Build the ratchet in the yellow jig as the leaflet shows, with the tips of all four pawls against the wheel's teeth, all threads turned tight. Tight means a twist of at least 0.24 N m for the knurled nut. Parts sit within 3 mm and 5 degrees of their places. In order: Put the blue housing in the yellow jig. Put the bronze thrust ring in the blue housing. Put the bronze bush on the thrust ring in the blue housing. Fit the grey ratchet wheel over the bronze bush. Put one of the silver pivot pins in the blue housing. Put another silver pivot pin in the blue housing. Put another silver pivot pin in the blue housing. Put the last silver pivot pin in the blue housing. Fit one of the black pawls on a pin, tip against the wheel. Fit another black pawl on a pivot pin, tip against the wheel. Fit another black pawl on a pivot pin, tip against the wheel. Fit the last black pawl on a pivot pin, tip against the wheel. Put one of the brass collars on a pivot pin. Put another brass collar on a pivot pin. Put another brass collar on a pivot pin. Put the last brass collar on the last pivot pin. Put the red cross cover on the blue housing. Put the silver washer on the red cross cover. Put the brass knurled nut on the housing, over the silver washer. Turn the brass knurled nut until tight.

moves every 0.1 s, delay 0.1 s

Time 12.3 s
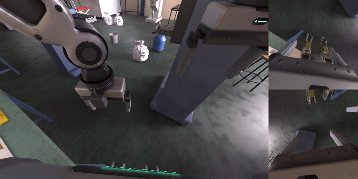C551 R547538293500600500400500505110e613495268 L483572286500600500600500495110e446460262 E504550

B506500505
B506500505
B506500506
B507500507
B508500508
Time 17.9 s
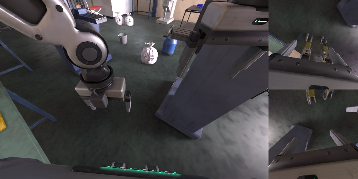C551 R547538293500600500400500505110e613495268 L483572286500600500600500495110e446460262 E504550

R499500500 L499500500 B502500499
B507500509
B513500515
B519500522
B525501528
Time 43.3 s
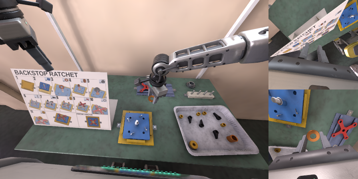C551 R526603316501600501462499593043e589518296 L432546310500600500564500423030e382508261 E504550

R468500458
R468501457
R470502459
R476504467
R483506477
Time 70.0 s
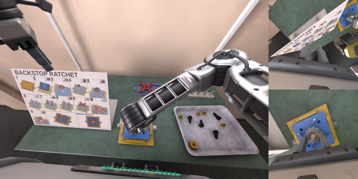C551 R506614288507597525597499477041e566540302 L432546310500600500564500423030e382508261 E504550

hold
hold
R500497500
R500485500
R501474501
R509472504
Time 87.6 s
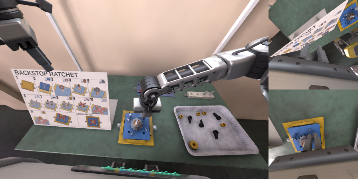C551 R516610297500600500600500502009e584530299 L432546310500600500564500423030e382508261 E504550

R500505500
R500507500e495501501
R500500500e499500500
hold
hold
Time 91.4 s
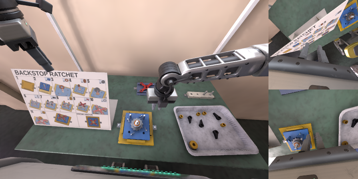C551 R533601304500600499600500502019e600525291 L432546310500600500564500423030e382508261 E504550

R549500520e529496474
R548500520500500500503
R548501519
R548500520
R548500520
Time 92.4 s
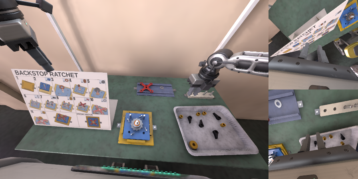C551 R586601327500600499600500502022e623526269 L432546310500600500564500423030e382508261 E504550

R548501520
R547503520
R546508519
R538513516501500499503
R524517511
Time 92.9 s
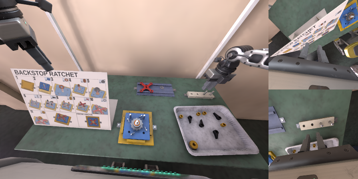C551 R612603337500600499600500502022e622527270 L432546310500600500564500423030e382508261 E504550

R512515506
R504507502
R501501500
R500500500500500500500
R500500500
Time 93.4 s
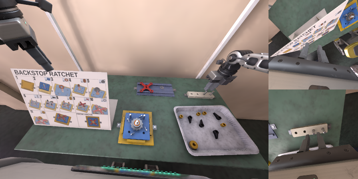C551 R618608341501600500600499502025e620531272 L432546310500600500564500423030e382508261 E504550

hold
hold
R501508500
R501515500
R501517500
R501515500501500500500
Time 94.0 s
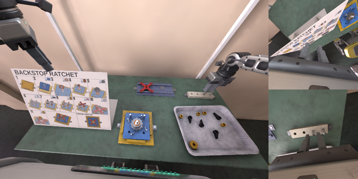C551 R619612340500600499600500502025e620532273 L432546310500600500564500423030e382508261 E504550

R500509500
hold
R500500500
R500500500500500500475
hold
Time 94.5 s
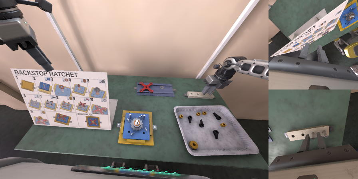C551 R619616341500600500600500502025e619534273 L432546310500600500564500423030e382508261 E504550

hold
hold
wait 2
R500486500
R499471499500499500500
R492461496e507480490 Le500499500
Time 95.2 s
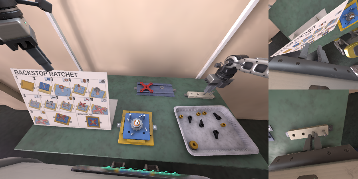C551 R619612340500600500600500502009e620533273 L432546310500600500564500423030e382508261 E504550

R482459491500498500500e508479488
R470467486499497500500e508484485
R462478481499497500500e506489489
R456487479499498501500
R453494478500498501500
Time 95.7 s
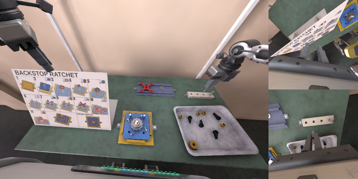C551 R605595333501600500600499507009e624524266 L432546310500600500564500423030e382508261 E504550

R452498477500497500500
R452500477500497500500
R452500477499497501500
R452500477499497501500
R452500477500498500500e491494514
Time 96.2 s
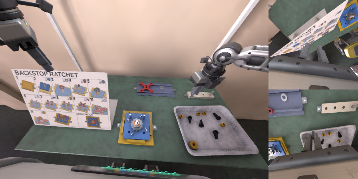C551 R579594320500600500599500512009e624523266 L432546310500600500564500423030e382508261 E504550

R452500477500498500500
R452500477500497500500
R452500477499497501500
R452500477499497501500
R453500477500497500500e472495529
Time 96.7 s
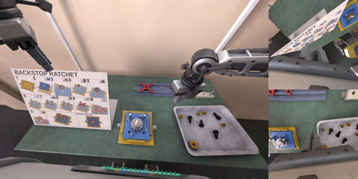C551 R552594307500600500599500517009e617521276 L432546310500600500564500423030e382508261 E504550

R453500477500498500500e467494530
R452500477500498501500
R452500477500497501500
R452500477500497500500
R452500477500498500500
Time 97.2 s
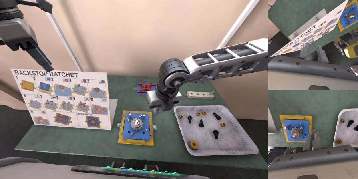C551 R526594294501600501598499522009e598519292 L432546310499600500564501423030e382508261 E504550

R453500477500498501500
R453502478500497501500
R455507479500497500500e448505513
R465519483500498500500e455511508
R477529488500498500500e470518505
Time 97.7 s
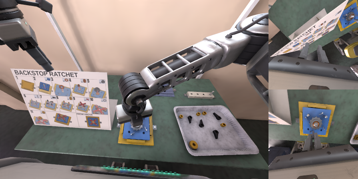C551 R501596282501600501596499527009e570521302 L432546310499600500564500423030e382508261 E504550

R489530494e483520502
R497526499e493516501
R500515500e498508501
hold
hold
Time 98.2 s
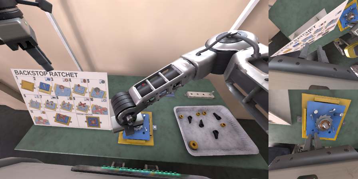C551 R497609279501600501596499528009e560529303 L432546310500600500564501423030e382508261 E504550

hold
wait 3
R500501501
R500503502499500501500
R499504502
R500505501
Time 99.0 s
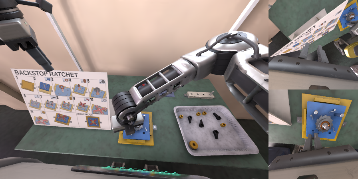C551 R497610280500600500596500528009e561530304 L432546310500600500564500423030e382508261 E504550

R500505500
R500505500
R500505500
R500505500
R500504500
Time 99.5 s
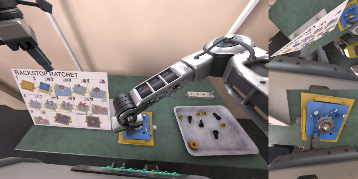C551 R497612280500600500596500528009e560532303 L432546310500600500564500423030e382508261 E504550

hold
hold
R500501501500500500510
hold
R500500500
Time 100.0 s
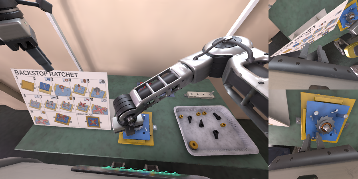C551 R497613280500600500596500528019e560532303 L432546310500600500564500423030e382508261 E504550

hold
R500492500
R500479500
R507473503
R520477508500499500500
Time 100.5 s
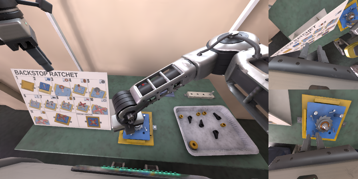C551 R497607280500600500596500528019e561530303 L432546310500600500564500423030e382508261 E504550

R534485515500498500500
R544492520
R549497522500498500500
R550499522e553491480
R551500522500498499503e551493476
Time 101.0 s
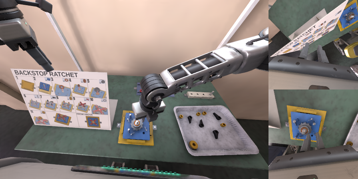C551 R518601290499600500595501531019e584523299 L432546310500600500564500423030e382508261 E504550

R551500522e546495473
R551500522500498500500e542497470
R550500522500498500500e540498468
R551501522500498499500e533500469
R551500523500498499500e528501470
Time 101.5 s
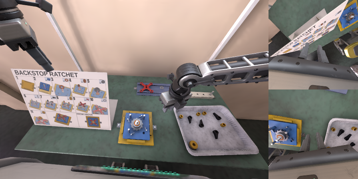C551 R546601302499600500594501534022e609521284 L432546310500600500564500423030e382508261 E504550

R550500523500498500500e523501472
R550500522500498500500
R551500522500498499500
R551500522500498499500
R550500523500498500500
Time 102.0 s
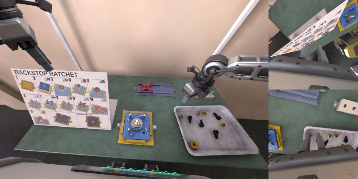C551 R574601315500600500593500537022e622522269 L432546310500600500564500423030e382508261 E504550

R550500522500498500500
R551500522501498499500
R551500522501498499500e501499498
R550500523500498499500
R550500523500497500500
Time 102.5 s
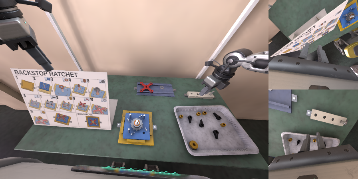C551 R602601328500600500592500540022e625523263 L432546310500600500564501423030e382508261 E504550

R550504522500497500503
R550508522
R541513518501498499500
R527517512
R514516507
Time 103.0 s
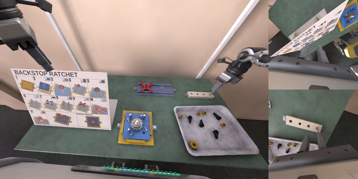C551 R626605339499600500590501544025e622527270 L432546310500600500564500423030e382508261 E504550

hold
hold
hold
hold
hold
R502508500
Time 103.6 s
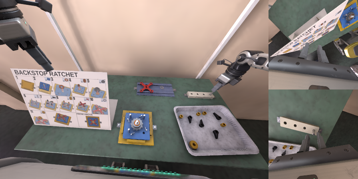C551 R628608340500600500590500544025e620530272 L432546310500600500564500423030e382508261 E504550

R502515499499500500500
R501517499
R500515500
R500509500
hold
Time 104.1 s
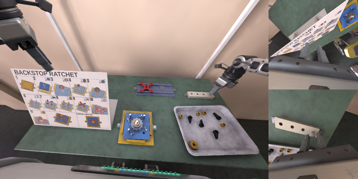C551 R629615340500600499590500544025e619533274 L432546310500600500564500423030e382508261 E504550

hold
R500500500500500500475
hold
hold
hold
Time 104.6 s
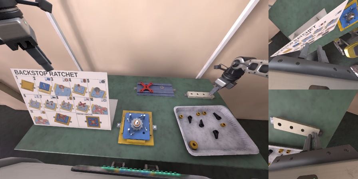C551 R629616340500600499590500544009e619534274 L432546310500600500564500423030e382508261 E504550

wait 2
R500485500500499500500
R498470499500497500500
R491460495500493500500
R481459490500489500500
R470467484500487500500e511479480
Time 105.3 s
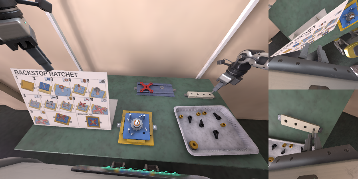C551 R627605339500600500587500549009e621528270 L432546310500600500564500423030e382508261 E504550

R460478479499486500500e509485482
R454488477499485501500
R452495476500485501500
R451499475500486501500
R451500474499486500500
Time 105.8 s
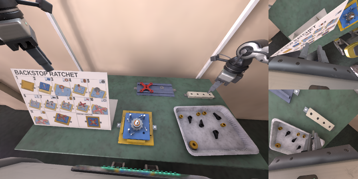C551 R606594328500600500571500570009e627522261 L432546310500600500564500423030e382508261 E504550

R451500475499485500500
R451500475500485501500e497496505
R451501475500486501500e495494509
R451500475499486500500
R452500475499485500500
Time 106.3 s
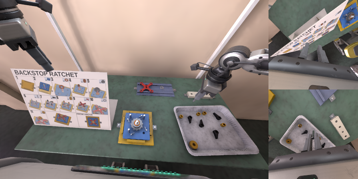C551 R579594313501600500549500587009e626521262 L432546310500600500564500423030e382508261 E504550

R452500475500485501500
R452500475500486501500
R452500475499486500500
R451500475499486500500e471493535
R451500475500485500500e466493536
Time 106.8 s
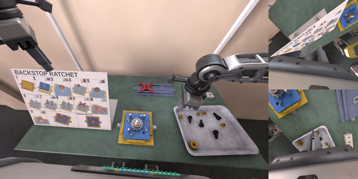C551 R553594299501600500523500597009e617519275 L432546310499600500564501423030e382508261 E504550

R452500475500485501500e460495535
R452501475500486501500
R452502476500486501500
R454506477500486500500
R463518481500487500500
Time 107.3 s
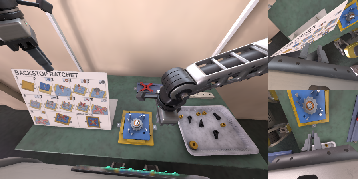C551 R527595285501600500496500600009e594517294 L432546310499600500564501423030e382508261 E504550

R475529487499489501500
R488531494499494501500
R497527498
R500516500
hold
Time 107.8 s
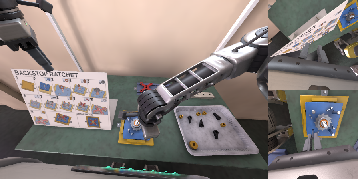C551 R515608279501600499480501598009e578527301 L432546310499600500564500423030e382508261 E504550

hold
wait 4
R500501500
R500503500501500500500
R500505500e496498501
R500505500e498499501
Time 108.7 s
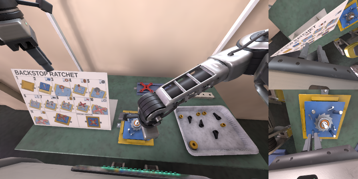C551 R515610279501600500481500598009e578528301 L432546310500600500564500423030e382508261 E504550

R500504500
R500504500
R500505500
R500505500
R500503500
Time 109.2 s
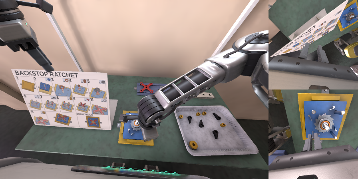C551 R515613279501600500481500598009e577529301 L432546310500600500564500423030e382508261 E504550

R500501500
hold
hold
R500501500500500500510
hold
hold
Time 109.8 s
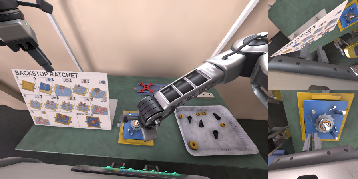C551 R515614279501600500481500598019e577530301 L432546310500600500564500423030e382508261 E504550

hold
R500492500
R500480500
R506474502500498500500
R517476507500493500500
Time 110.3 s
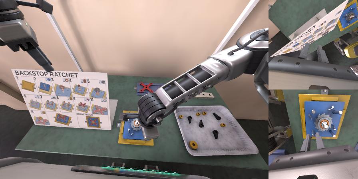C551 R515608279501600500480500598019e578527301 L432546310500600500564500423030e382508261 E504550

R531483512500489500503
R541491516500487500500
R547497517500485500500
R549499516499484500500
R549500514500484500503
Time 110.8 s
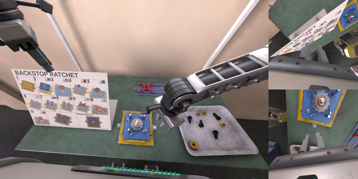C551 R535602287500600501458500591022e599519291 L432546310500600500564500423030e382508261 E504550

R550500512500485499500e540496460
R551500508500485499500e538503455
R551500505500484500500e537512449
R552501501500484500503e533516445
R552501498500484499500e527517444
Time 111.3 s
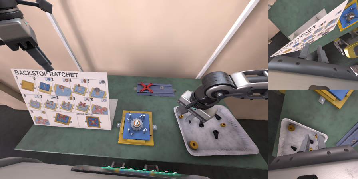C551 R563601292499600500434499575028e623520267 L432546310500600500564500423030e382508261 E504550

R550503496500485499500e520516446
R548507495500485499500
R541516495500485499500
R532527496500486500500
R521531497500488500503
